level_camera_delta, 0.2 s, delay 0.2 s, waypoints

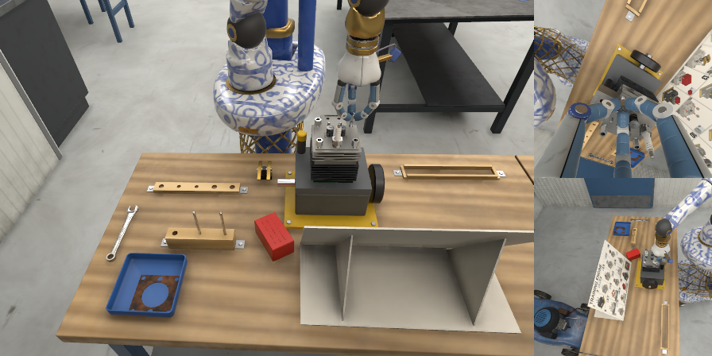R 172 463 670, 1 100 0, -6 0 -100, 8, tips 0 -12 145, 10 5 145, -10 6 145. Base. Camera 1450, -3 70 71, 100 4 0

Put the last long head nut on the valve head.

R501510499500500500492t500511494i486493491m514492491 B500500500
